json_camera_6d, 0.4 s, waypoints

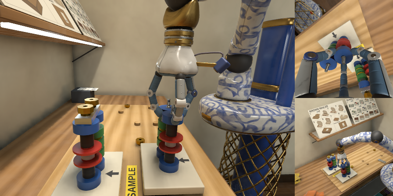R 57 36 397, -4 97 24, -83 10 -55, 43, tips 0 -31 146, 25 14 146, -25 14 146. Base. Camera 300, 4 -97 -25
{"arm": {"position": [0.057, 0.036, 0.397], "rotation": [0.559, 0.226, -0.798, -0.828, 0.103, -0.551], "gripper": 0.043, "thumb": [0.000, -0.031, 0.146], "index": [0.025, 0.014, 0.146], "middle": [-0.025, 0.014, 0.146]}, "base": [0.000, 0.000, 0.000]}

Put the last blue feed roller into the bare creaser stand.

{"arm": {"position": [0.057, 0.035, 0.397], "rotation": [0.564, 0.225, -0.794, -0.825, 0.107, -0.556], "gripper": 0.045, "thumb": [0.000, -0.032, 0.146], "index": [0.026, 0.015, 0.146], "middle": [-0.026, 0.015, 0.146]}, "base": [0.000, 0.000, 0.000]}
